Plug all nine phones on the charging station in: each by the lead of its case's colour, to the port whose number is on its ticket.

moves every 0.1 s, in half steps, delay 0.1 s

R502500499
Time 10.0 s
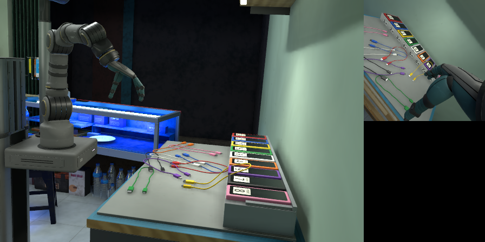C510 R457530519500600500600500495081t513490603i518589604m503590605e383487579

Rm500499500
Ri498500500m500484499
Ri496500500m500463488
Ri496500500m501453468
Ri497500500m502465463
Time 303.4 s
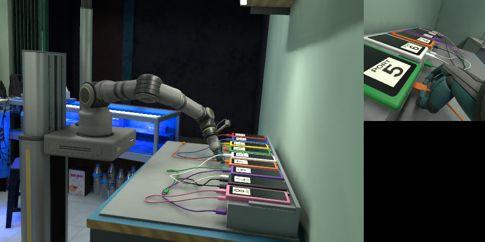C510 R549593562549587490475504403005t512526590i515550592m506538553e474525546

hold
hold
R504500498t503512494i502488493
R501500497t501500500i500499500
R496502500498498501500t500499500i500501500
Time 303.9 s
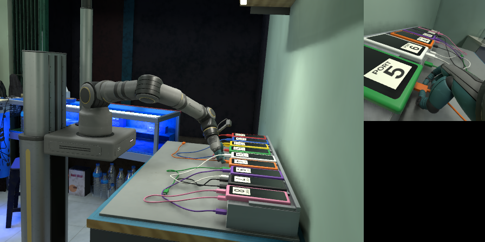C510 R549593562549586490475504403005t512526590i515550592m506538553e474525546

R489504501496494502500t500498500i500502500
R481506502495486503500t500497500i500502500
R475506503494482501500t500497500i500503500
R479502503t500497500i500503500
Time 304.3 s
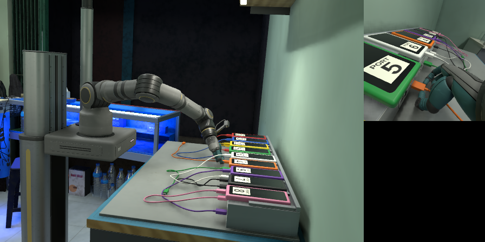C510 R546594563549587491481501402010t512523590i515553593m506538553e473523545

Rt501499500i500504499m500499504
Rt501501500i499502499m500498506
Rt502501500m500499506
R500500500m500500505
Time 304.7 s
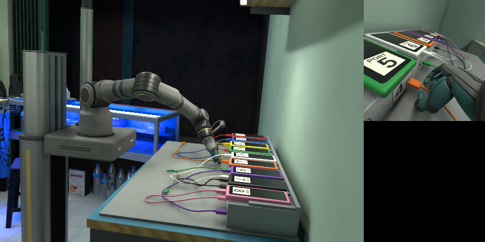C510 R545594563550586492484500401011t513522590i514556592m506536558e472522544

Rt501503500i500497500m500501504
R498500501501498502500t501505500i501495500
Ri501495500
R500500500t500503500i501495500
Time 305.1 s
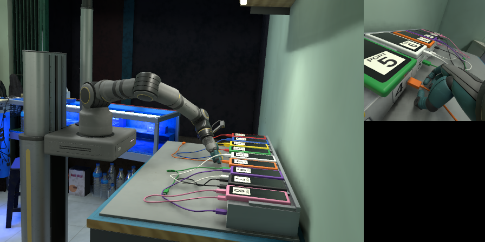C510 R545594563549587492484500401006t515526591i515552592m506537562e472522544

Ri501495500
Rt500501500i500495500
R502500499t500502500i500495500
Rt500503500i500495500
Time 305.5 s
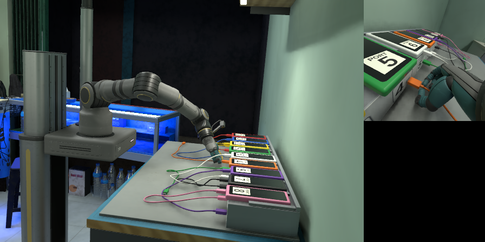C510 R545594563549587492484500401001t515528591i515546592m506537562e472522544

R504500500t500504500
R504500500t500501499i500498499
R508500498500502500500t500505497i501494496m500500498
R510500498502506499500t501509495i502491494m500500497
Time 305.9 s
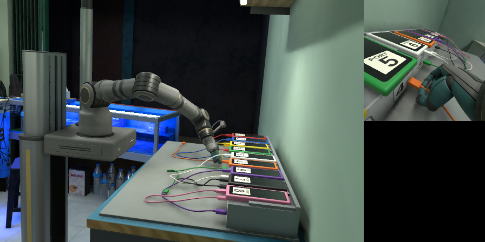C510 R545594563549587492484500401000t514530590i516545592m506537562e472523544

R513500498504510500500t502511494i503489493
R515500499506510499500t502511495i503489493m500500497
R515500499508510498500
R517500499508512498500m500500497
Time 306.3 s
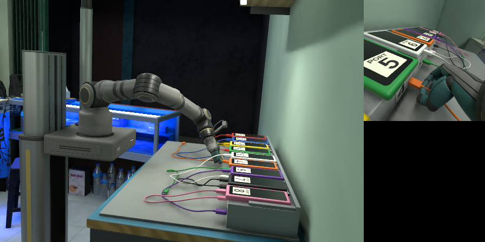C510 R546595563549587492478503402000t514531589i516544591m506537558e473524545

R517500499508512498500
R520500500506512499500m500500497
R520500500505510497500
R520498500
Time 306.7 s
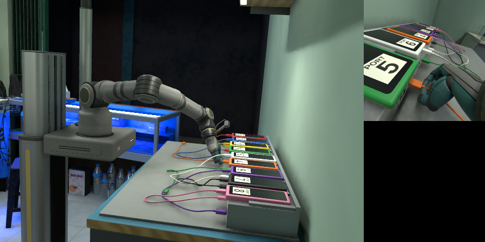C510 R546595563549587492471507405000t513533589i516545591m506537555e474525546

R520498500m500500498
hold
R520498500500500500500
hold
hold
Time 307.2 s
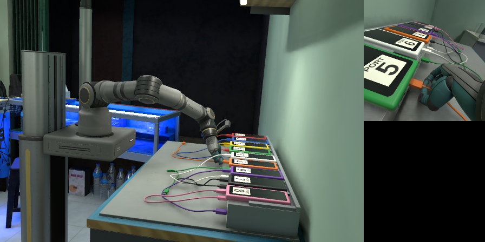C510 R547595563549587492469508405000t512533589i516545591m506537553e474525547

R509498500m500501500e498504496
R501498502t503503498i501493496m500500502e497504493
R501498502t502495501i499504499m499500505
R499496503t502489502i499512500m499499509
